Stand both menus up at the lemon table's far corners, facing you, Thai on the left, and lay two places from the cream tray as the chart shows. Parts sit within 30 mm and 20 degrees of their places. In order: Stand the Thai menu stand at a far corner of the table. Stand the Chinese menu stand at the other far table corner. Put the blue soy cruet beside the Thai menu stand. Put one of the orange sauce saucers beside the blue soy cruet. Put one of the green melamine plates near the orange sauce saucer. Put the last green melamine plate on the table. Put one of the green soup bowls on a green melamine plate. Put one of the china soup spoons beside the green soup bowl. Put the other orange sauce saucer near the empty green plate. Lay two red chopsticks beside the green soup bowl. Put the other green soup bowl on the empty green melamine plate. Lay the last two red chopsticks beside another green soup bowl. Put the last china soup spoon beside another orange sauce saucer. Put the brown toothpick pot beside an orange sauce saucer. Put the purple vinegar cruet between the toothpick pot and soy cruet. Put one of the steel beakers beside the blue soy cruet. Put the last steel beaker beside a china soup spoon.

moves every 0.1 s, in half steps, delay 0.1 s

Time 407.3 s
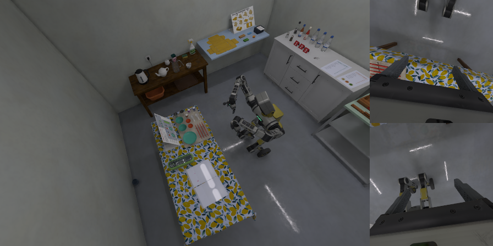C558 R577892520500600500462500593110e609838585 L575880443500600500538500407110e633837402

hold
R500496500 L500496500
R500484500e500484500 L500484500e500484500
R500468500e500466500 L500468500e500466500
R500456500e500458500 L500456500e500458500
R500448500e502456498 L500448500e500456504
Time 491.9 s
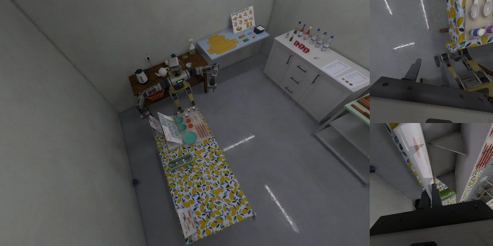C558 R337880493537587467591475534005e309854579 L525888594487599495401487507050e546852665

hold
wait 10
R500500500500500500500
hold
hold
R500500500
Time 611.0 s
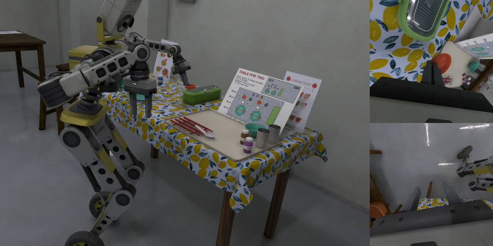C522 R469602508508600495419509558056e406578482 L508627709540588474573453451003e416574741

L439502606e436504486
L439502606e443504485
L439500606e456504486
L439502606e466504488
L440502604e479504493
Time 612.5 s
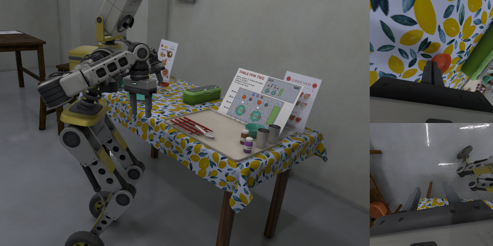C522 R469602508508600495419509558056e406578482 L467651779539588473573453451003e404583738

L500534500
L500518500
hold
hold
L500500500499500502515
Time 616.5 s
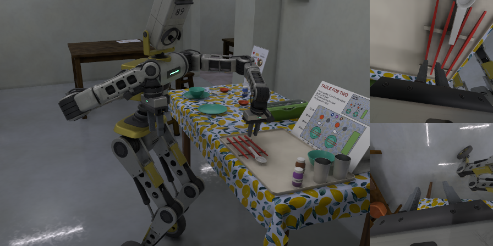C522 R476620525505600492451510587056e409596529 L578662614493597524404500472018e576594671

L500500500
L500500500500500500534
hold
hold
hold
L500504502
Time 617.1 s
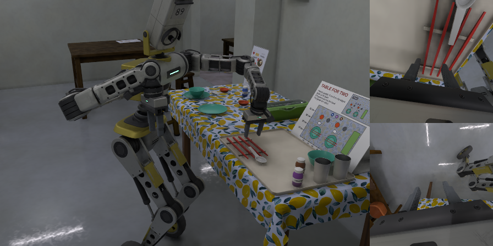C522 R476620525505600492451509587056e409596529 L578662614493597524404500472052e576594671

L502522502
L502540500
L500548500
L498546502498500498500
L498538504e500512500
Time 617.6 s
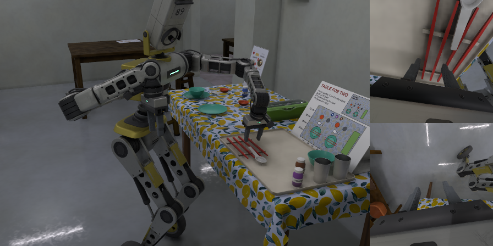C522 R476620525505600492451509587056e409596529 L578671614493597524404500472052e575599670

L500528506e500506500
L500514504
hold
hold
hold
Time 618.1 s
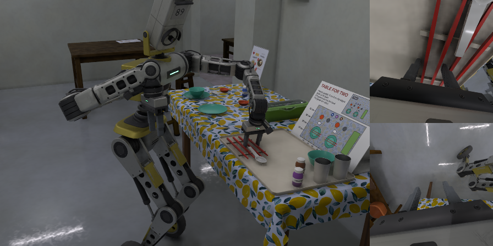C522 R476620525505600492451509587056e409596529 L578676615493597523404500472052e575600671

L498500500500500500460
L500500500500500500460
L500500500500500500460
L500500500500500500481
hold
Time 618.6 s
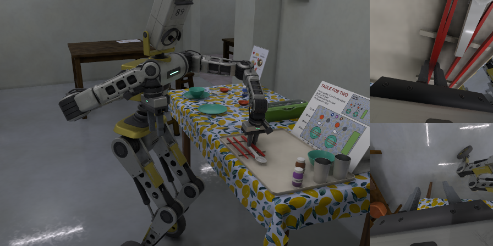C522 R476620525505600492451509587056e409596529 L577676615493597523404500472013e575600671

hold
hold
hold
hold
hold
hold
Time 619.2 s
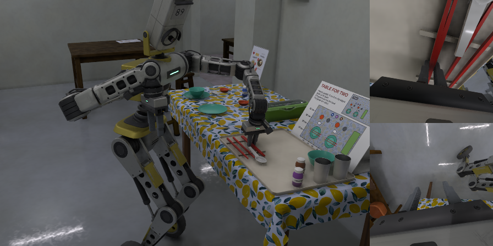C522 R476620525505600492451509587056e409596529 L577676615493597523404500472013e575600671

hold
hold
hold
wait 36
L500496498
L500474498
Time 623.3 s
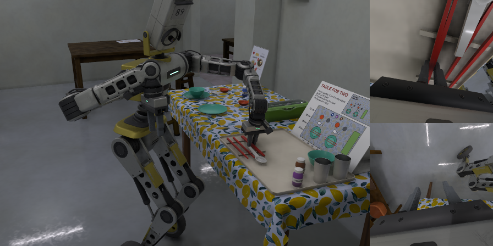C522 R476620525505600492451509587056e409596529 L577676615493597523404500472013e575600671

L498446500
L498422512502494500500
L496410532502486502500
L492428566500472502500
L486456600500458500500
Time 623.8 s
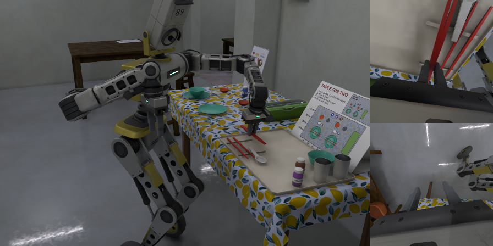C522 R476620525505600492451509587056e409596529 L577658620492597522406500465013e577590681

L484478616502450500500
L484488618502448502500
L484492620502448502500
L486492620500448502500
L486492620500446502500
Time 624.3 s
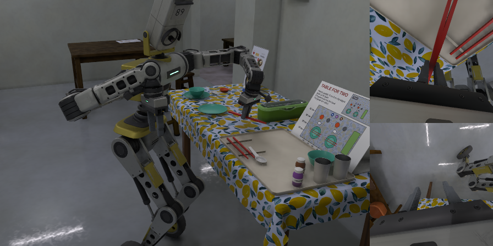C522 R476620525505600492451509587056e409596529 L573653648483597517429500429013e575589710

L484492620502446500500
L484492620502448500500
L486492618502448502500
L486492618502448502500
L486492620502448500500
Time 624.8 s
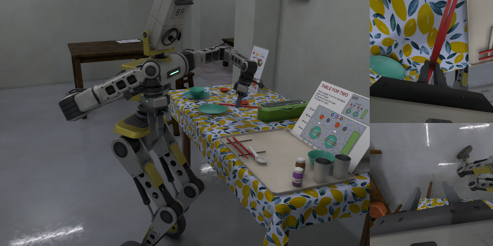C522 R476620525505600492451509587056e409596529 L569650681477597506473500404013e554591744

L486492620502448500500
L484492618502448500500e384524548
L478494616502448500500e384526536
L470494614500446502500e382516526
L462492612500446502500e388482516
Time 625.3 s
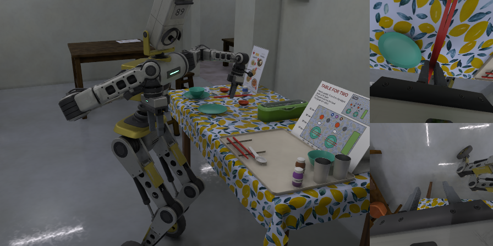C522 R476619525505600492451509587056e409596529 L565648713477597495523500403013e521597761

L456492610502446500500e390460508
L454490608502446500500e398460496
L452488608500446500500e406482490
L452490608500446500500
L450492606502446500500
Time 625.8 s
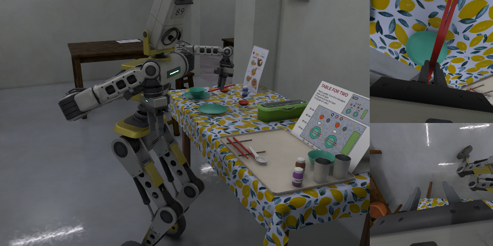C522 R476619525505600492451509587056e408595529 L551645747483597482573499431013e487591761

L450492606502448500500e444498484
L450490606502448500500e458500486
L452492606500446502500e474494490
L452492608500446502500e482496492
L452490608502446500500e494496498
